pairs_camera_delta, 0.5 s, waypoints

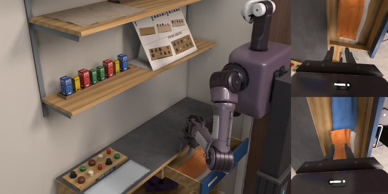R 370 238 1953, -17 80 58, 74 49 -45, 33. L 207 286 1817, -17 80 58, 74 49 -46, 36. Base. Camera 1966, -1 -89 -45

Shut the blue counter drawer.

R: position x=+97 y=+67 z=-72 rotation rx=-3.3 ry=+1.9 rz=-3.3 grip=-3 | L: position x=+0 y=+0 z=+0 | base forward=+0 left=+0 turn_left=+0.0
